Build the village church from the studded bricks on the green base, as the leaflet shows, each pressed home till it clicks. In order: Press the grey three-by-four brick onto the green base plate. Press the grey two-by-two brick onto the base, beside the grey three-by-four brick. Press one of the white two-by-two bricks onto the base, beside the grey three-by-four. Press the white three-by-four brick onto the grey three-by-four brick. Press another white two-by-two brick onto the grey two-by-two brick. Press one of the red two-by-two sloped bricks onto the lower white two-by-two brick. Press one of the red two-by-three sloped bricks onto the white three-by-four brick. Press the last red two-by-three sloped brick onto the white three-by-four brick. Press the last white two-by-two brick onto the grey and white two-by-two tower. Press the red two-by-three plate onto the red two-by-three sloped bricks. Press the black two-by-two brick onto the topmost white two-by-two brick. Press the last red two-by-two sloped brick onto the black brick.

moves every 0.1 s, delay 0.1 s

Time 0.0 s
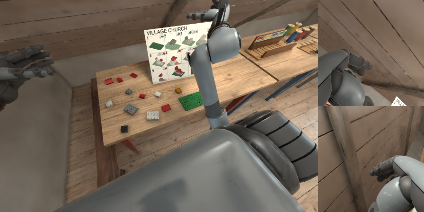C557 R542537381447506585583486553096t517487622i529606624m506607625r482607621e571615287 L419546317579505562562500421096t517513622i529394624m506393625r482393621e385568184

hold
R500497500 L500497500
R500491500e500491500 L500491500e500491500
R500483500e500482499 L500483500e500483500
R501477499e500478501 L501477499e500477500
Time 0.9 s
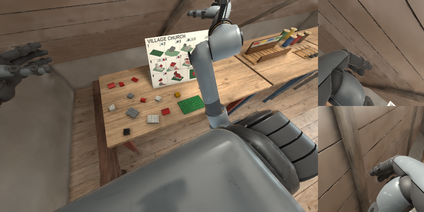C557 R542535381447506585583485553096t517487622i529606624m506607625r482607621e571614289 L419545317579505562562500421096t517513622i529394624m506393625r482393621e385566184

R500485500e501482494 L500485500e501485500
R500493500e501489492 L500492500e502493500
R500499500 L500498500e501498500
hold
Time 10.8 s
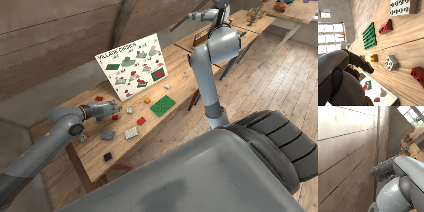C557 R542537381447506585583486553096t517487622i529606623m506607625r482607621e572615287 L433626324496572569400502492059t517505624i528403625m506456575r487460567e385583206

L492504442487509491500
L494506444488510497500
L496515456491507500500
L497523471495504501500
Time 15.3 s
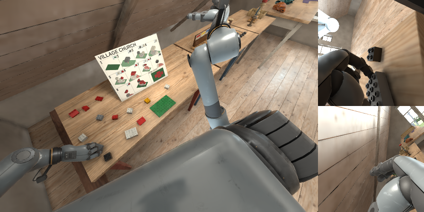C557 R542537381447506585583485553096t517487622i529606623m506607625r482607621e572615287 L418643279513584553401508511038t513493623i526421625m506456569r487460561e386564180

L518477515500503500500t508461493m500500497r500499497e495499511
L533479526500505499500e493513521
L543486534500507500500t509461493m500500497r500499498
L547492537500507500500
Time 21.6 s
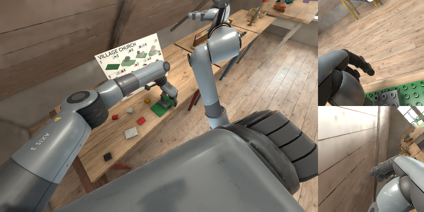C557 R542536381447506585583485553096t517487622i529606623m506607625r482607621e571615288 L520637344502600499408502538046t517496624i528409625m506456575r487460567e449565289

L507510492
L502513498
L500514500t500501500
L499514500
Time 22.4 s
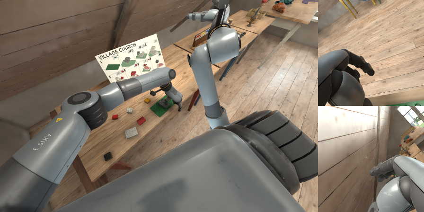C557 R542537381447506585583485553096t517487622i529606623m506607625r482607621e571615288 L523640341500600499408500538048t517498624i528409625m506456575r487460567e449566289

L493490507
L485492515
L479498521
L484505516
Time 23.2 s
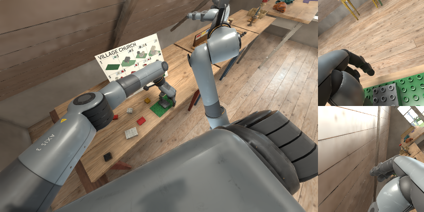C557 R542536381447506585583485553096t517487622i529606623m506607625r482607621e571615288 L515640349502600499408502538049t518499623i528409625m506456575r487460567e456567288

L499515500
L498515500t499498501
hold
Lt498497501
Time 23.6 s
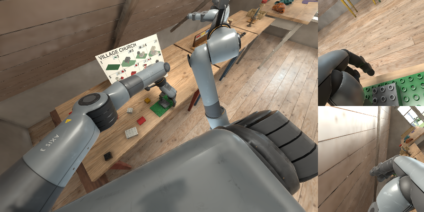C557 R542536381447506585583485553096t517487622i529606623m506607625r482607621e571615288 L516641350499600500408499538051t518500623i528409625m506456575r487460567e458567289

Lt498496501
hold
Lt498495502
L497512500t498495502
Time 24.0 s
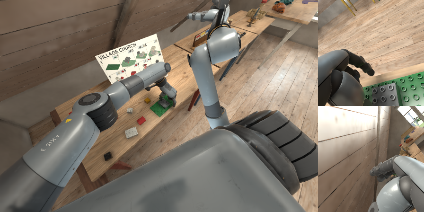C557 R542536381447506585583485553096t517487622i529606623m506607625r482607621e571615289 L516641350498600500408498538051t518500623i528409625m506456575r487460567e458567289

L497508500t498494502
L497503500t497494501
L497498500
L498493499
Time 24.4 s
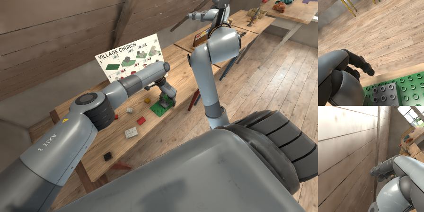C557 R542537381447506585583485553096t517487622i529606623m506607625r482607621e571615288 L515640349500600499408500538047t517496624i528409625m506456575r487460567e454567288

L496486498499500496500
L490481496500499495500t500501499e466491502
L473482493501497492500t502503499e444491499
L456485489501496490500e428497488
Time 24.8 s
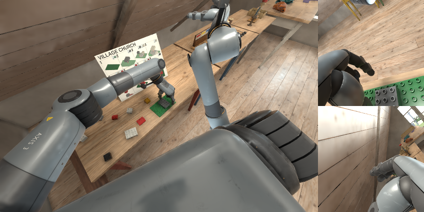C557 R542536381447506585583486553096t517487622i529606623m506607625r482607621e571615288 L509633348507600500407507536046t516496624i528409625m506456575r487460567e438564288

L445492486502495488500t501503500e425507477
L442497486503494487500e431511468
L441500485504493487500e438512462
L441501485505493488500e446511458
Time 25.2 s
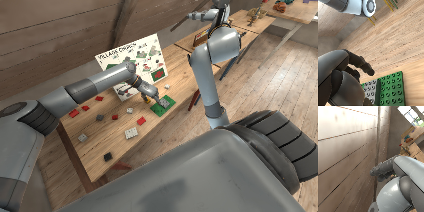C557 R542537381447506585583485553096t517487622i529606623m506607625r482607621e572615287 L485630342525597507407522528049t516499624i528409625m506456575r487460567e408567275

L442502485506493489500e454509456
L443501486507492491500e461507456
L443501486508492494500e466503455
L444501485509492497500e470499453
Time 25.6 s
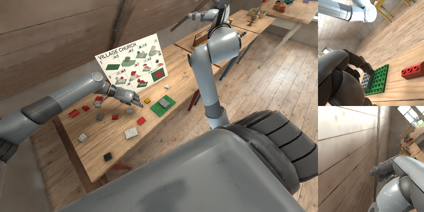C557 R542537381447506585583485553096t517487622i529606623m506607625r482607621e572615287 L460630336536591522407531520049t516499624i528409625m506456575r487460567e390570255

L444501485509491500500e475496455
L445501485509491503500e479492457
L445501486509491505500e483489459
L445502486508491505500e487489463
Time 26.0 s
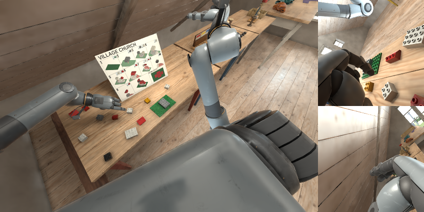C557 R542537381447506585583485553096t517487622i529606623m506607625r482607621e572615287 L435631330528587540404526511049t516499624i528409625m506456575r487460567e380567235

L445504486507491506500e490488465
L449507487507492507500e493490470
L459512490505494506500e497497479
L471517493503495504500e499501488
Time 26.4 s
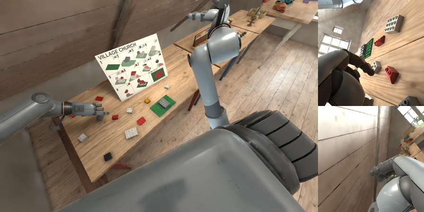C557 R542537381447506585583485553096t517487622i529606623m506607625r482607621e572615288 L412634325515585551401516502049t516499624i528409625m506456575r487460567e377563222

L484517497502497502500
L494513499501499501500
L500507499
L501503499500500501500
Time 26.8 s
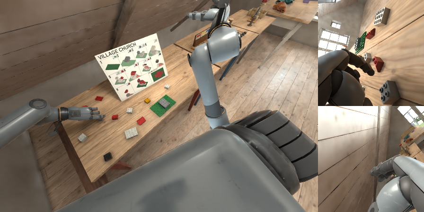C557 R542536381447506585583485553096t517487622i529606623m506607625r482607621e572615288 L408639324512584553401514500049t516499624i528409625m506456575r487460567e377565221

hold
hold
L500503501t501499500i500502500
L501507501500499500500t500497500i499504500
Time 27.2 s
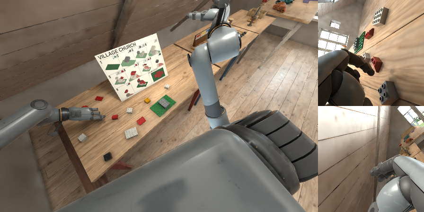C557 R542536381447506585583485553096t517487622i529606623m506607625r482607621e571615288 L408640324511584553401513500049t517498624i528410625m506456575r487460567e377565221

L502510500t500497500
L501510500t500497500i500504500
L500508500t500497500i500504500
L500505500t500497500i500504500
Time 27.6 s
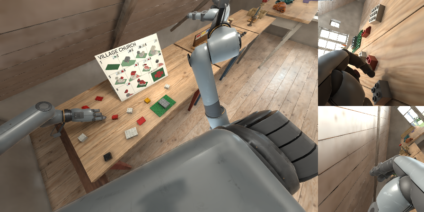C557 R542536381447506585583486553096t517487622i529606623m506607625r482607621e571615288 L408644324511584553401513499043t517495624i527415625m506456575r487460567e378567222

L500503500t500497500i500505500
Li500505500
Lt500498500i500505500
Lt500498500i500505500
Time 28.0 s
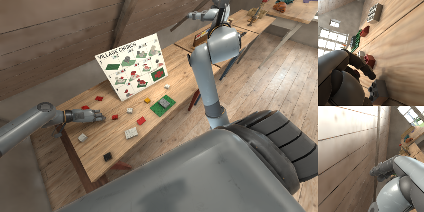C557 R542536381447506585583485553096t517487622i529606623m506607625r482607621e571615288 L408645324511584553401513499037t517492624i526421625m506456575r487460567e378568222

Lt500498500i500505500
Lt500497500i500505500
Lt500497500i500505500
Lt500496500i500506500
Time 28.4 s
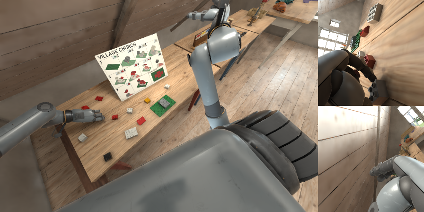C557 R542536381447506585583486553096t517487622i529606623m506607625r482607621e571615288 L408645324511584553401513499031t517489624i526427625m506456575r487460567e378568222

Lt500496500i500506500
Lt500495500i500506500
Lt500495500i500506500
Lt500495500i500506500
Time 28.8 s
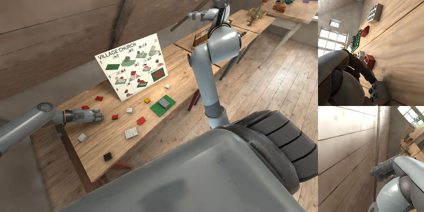C557 R542536381447506585583486553096t517487622i529606623m506607625r482607621e571615288 L408644324511584553401513499022t517484624i525434625m506456575r487460567e378568222

Lt500495500i500506500
Lt500494500i500506500
Lt500490499i499509497m500500499r500500499
Lt502481495i499518492m500500497r500500497
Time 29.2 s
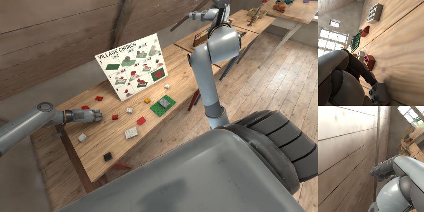C557 R542536381447506585583485553096t517487622i529606623m506607625r482607621e571615288 L408644324511584553401513499017t516481624i525438626m506456575r487460567e378568222

Lt503473492i498525487
Li498524489m500500497r500500497
L501498500t505472493i498525489m500500497r500500497
L503490500500501500500m500500497r500500497
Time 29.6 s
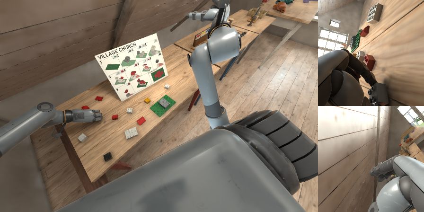C557 R542536381447506585583485553096t517487622i529606623m506607625r482607621e571615288 L409644324511584553401513499015t514480623i525439625m506456571r487459563e378568222

L507481501500502500500m500500497r500500497
L522478504500504500500
L539480507500506500500t507473492i498526488m500500497r500499497e499491510
L552487508500508500500e501495518
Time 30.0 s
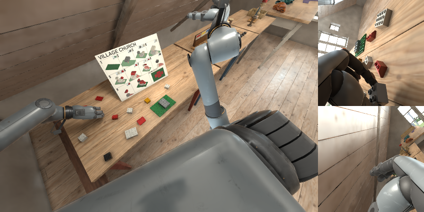C557 R542536381447506585583485553096t517487622i529606623m506607625r482607621e572615288 L418636326514584553401513505015t514479623i525439625m506456567r487459559e378564224

L556492509500509500500m500500497r500499498
L557496509500510499500
L557497510500510499500t507473493m500499498r500499499e510510532
L557498509500511500500e512507535
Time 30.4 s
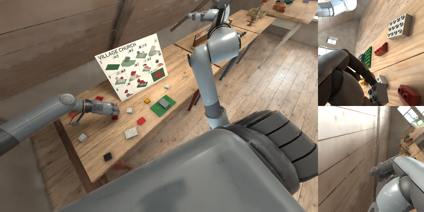C557 R542537381447506585583485553096t517487622i529606623m506607625r482607621e571615287 L444634330522584550403514519015t515479623i525439625m506456564r487458557e380567236

L557498509500511500500e515508536
L557498509500511500500e519509538
L557497510500511500500e522509538
L557497510500511500500e526508538
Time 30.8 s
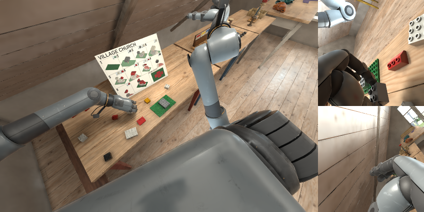C557 R542537381447506585583486553096t517487622i529606623m506607625r482607621e571615288 L469633334530584545408514536016t516480623i525439625m506455564r486457557e388570252

L557498509500510500500e529507537
L556500510500509500500e533507535
L554505508500508500500e536508533
L543512507500507500500e532510523
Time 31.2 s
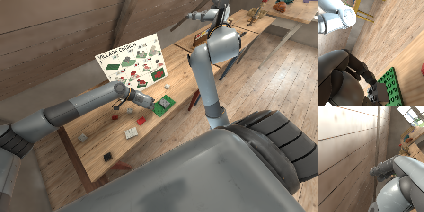C557 R542537381447506585583486553096t517487622i529606623m506607625r482607621e571615287 L495634338536585539414514548016t516480623i525439625m506455564r486457557e403574268

L529517505501505500500e526512514
L514517502e515510506
L504513500e506507501
L500507499500500499500e502504499
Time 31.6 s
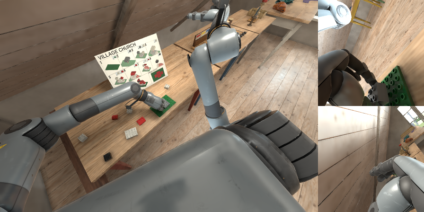C557 R542537381447506585583486553096t517487622i529606623m506607625r482607621e571615287 L503641340537585538416514552016t516480623i525439625m506455564r486457557e411578272

hold
hold
hold
L499501504
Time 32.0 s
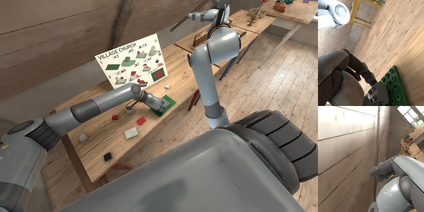C557 R542537381447506585583486553096t517487622i529606623m506607625r482607621e571615287 L503641339538584538416514553016t516480623i525439625m506455564r486457557e411579272

L499501506499499499500t507472493
L500501506
L500501505
L501501502
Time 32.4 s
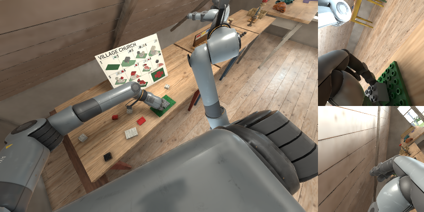C557 R542537381447506585583486553096t517487622i529606623m506607625r482607621e571615287 L503642342539584537416516552016t517480624i525439625m506455564r486457557e413579273

L500502500
L500503500
L500502500
hold
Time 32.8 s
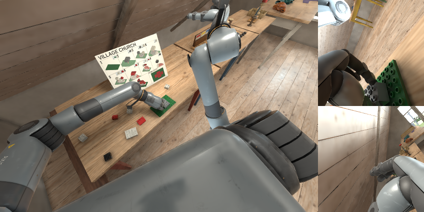C557 R542537381447506585583485553096t517487622i529606623m506607625r482607621e571615287 L503643342539584538416515552016t517480624i525439625m506455564r486457557e413580273

hold
L500503499501500501500t507464487i497534482
L500505499502501501500t507462486i497535480
L500507499
L500509500i497536480
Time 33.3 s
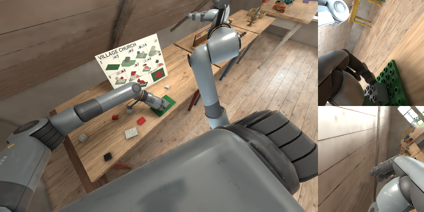C557 R542537381447506585583485553096t517487622i529606623m506607625r482607621e571615287 L503643342538584539416514553015t515479623i525439625m506455564r486457557e413580273

L500510500
L500509500
hold
L500509500t506463486i497535480
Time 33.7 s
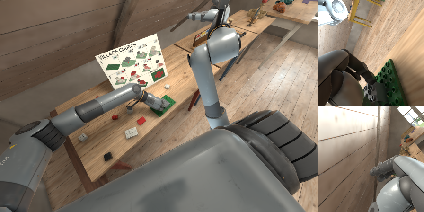C557 R542537381447506585583485553096t517487622i529606623m506607625r482607621e572615288 L503644343538584539416514552015t515479623i525439625m506455564r486457557e413581273

hold
hold
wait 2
Rm500493500r500499500
Rm500467495r502480501
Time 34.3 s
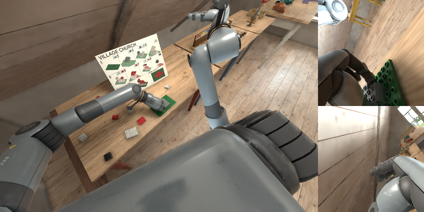C557 R542537381447506585583485553096t517487622i529606623m506605625r482607621e572615288 L503644342538584539416514552015t513478623i525439625m506455564r486457557e413581273

Rm500445474r504449488
Ri500499500m500449458r505438458
Rm500472462r503459448
Rm500491479r500486461
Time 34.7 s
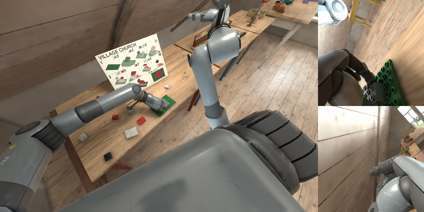C557 R542537381447506585583485553071t517487622i529605624m506545586r487541584e572615288 L503644342538584539416514552015t513478623i525439625m506455564r486457557e413581273

Rm500497492
Rm500500495r500500495
R500502502t500503501i499492502m500501496 Lt506472492i498528487
R498510503497497498500t500508502i499487502m500501497 L501505501t502490499i499510497
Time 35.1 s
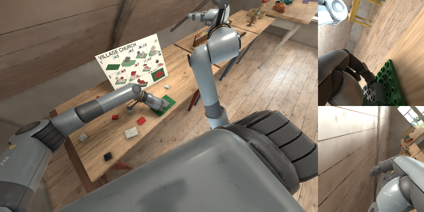C557 R542537381447506585583485553069t517488622i529603624m506544576r487541567e572615288 L503644342538584539416514552015t513479623i525439625m506455564r486457557e413581273

R495521504494493495500t500512502i499485501 L501503501t500501500i500499500
R493533506490487491500t500510501i499489500 L501501501t500501500i500499500
R490541507486482487500t500511500i500497500e533490485 L501499501t500501500i500498500
R489543507484479483500t500509500i500496500e540483490 L501498501t500501500i500498500
